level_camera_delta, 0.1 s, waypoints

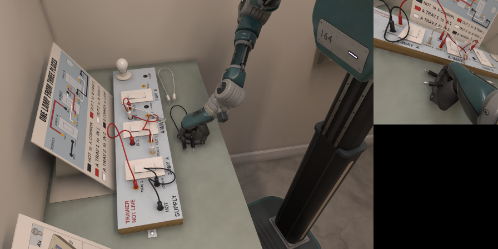R 24 792 663, -4 97 -24, -99 -1 11, 2, tips 18 34 105, 18 58 107, 6 43 73, -10 40 65, -21 39 59. Base. Camera 787, 1 72 69, 100 -1 0

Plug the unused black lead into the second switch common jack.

R500498501501500500498t501505498i501493497m500500496r500500496l500500497 B500500500
